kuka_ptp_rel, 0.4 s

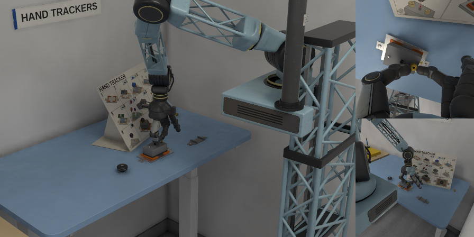R joints -54 64 -48 124 88 42 13, 551 115 907, 0 1 -100, 31 -95 -1, 11, tips 0 -20 158, 30 116 164, 0 14 160, -30 116 164. Torso joints 692. Base. Camera -758 1565 1791, 60 -71 -38, -77 -64 0

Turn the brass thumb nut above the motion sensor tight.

PTP_REL {A1 -0.52, A2 0.49, A3 -0.31, A4 0.12, A5 0.58, A6 0.14, A7 34.95}
GRIP(0.0)
SET_index({index_x 0.0, index_y -9.2, index_z 5.8})
SET_ring({ring_x 0.0, ring_y -9.5, ring_z 6.4})
SET_torso({t1 1.1})
